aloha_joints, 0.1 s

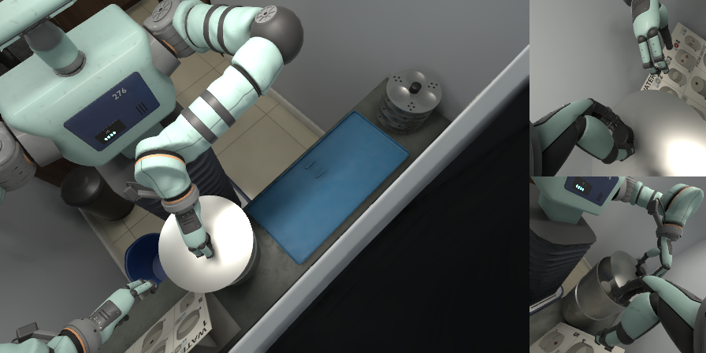R joints 85 77 -74 100 159 -85 -40, 423 -216 380, 0 0 -100, -17 99 0, 56, tips 12 5 105, 18 74 105, 3 74 105. L joints 109 39 -83 111 97 -83 106, 420 -43 388, 0 0 -100, -94 34 0, 26, tips 13 -19 104, 18 -59 106, 4 -58 105. Torso joints 371. Base. Camera 611 15 989, -31 20 -93, 68 73 -7
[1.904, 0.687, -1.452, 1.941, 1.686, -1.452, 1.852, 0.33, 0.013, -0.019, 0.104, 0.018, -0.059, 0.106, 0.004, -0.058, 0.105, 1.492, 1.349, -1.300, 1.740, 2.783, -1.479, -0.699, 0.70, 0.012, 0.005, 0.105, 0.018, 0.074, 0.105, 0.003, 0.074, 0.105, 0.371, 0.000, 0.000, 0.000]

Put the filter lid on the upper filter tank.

[1.916, 0.690, -1.431, 1.870, 1.729, -1.450, 1.772, 0.14, 0.015, -0.040, 0.098, 0.017, -0.044, 0.101, 0.004, -0.051, 0.103, 1.492, 1.350, -1.299, 1.741, 2.783, -1.479, -0.699, 0.70, 0.012, 0.005, 0.105, 0.018, 0.075, 0.105, 0.003, 0.074, 0.105, 0.371, 0.000, 0.000, 0.000]
